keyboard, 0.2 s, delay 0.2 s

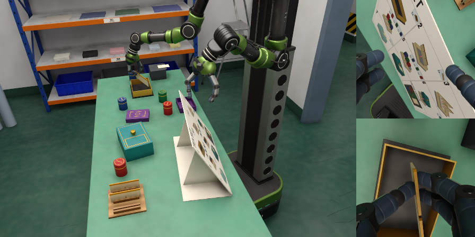R -309 760 1742, 9 97 21, 83 -19 52, 0, tips 0 -7 144, 12 7 146, -12 7 147. L 62 532 970, -15 93 -35, -92 1 40, 72, tips 0 45 145, 12 -44 147, -12 -44 147. Base. Camera 867, -2 54 84, 100 5 0

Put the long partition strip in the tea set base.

R> f1
